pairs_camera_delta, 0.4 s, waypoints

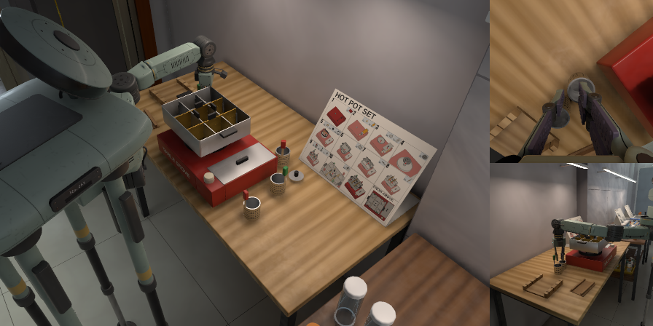R -156 -269 1743, -1 73 68, -6 68 -73, 25. Base. Camera 1080, 0 -73 -68

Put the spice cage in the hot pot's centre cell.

position x=+0 y=+16 z=+15 rotation rx=+0.0 ry=+0.0 rz=-0.1
